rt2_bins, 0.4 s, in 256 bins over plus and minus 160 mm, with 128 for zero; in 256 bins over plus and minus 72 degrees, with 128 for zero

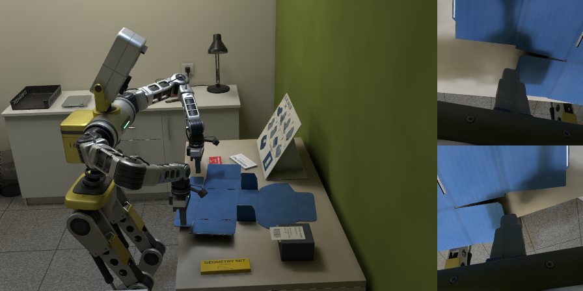R 353 -197 47, 0 -1 -100, 1 -100 1, 0. L 347 214 47, 0 0 -100, 1 -100 0, 0. Base. Camera 682 -1720 1059, -11 90 -41, 99 11 -3

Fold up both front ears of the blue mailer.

0 128 132 108 129 128 128 255 128 124 109 127 128 128 255 128 128 128
